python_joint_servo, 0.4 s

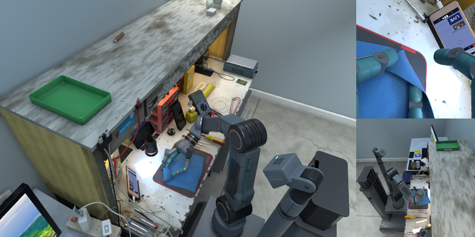R joints 38 3 129 24 102 -90, 373 14 801, 26 83 -48, 96 -20 18, 50, tips 0 -33 147, 29 16 147, -29 16 147. Torso joints 153. Camera 93 568 1689, 30 -67 -68, -89 -45 4
arm.servo_j([0.669, 0.059, 2.256, 0.412, 1.776, -1.566])
arm.gripper.move(0.050)
arm.move_thumb(0.000, -0.033, 0.147)
arm.move_index(0.029, 0.016, 0.147)
arm.move_middle(-0.029, 0.016, 0.147)
torso.move(0.153)

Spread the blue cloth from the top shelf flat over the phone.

arm.servo_j([0.658, 0.059, 2.253, 0.409, 1.779, -1.566])
arm.move_index(0.028, 0.016, 0.147)
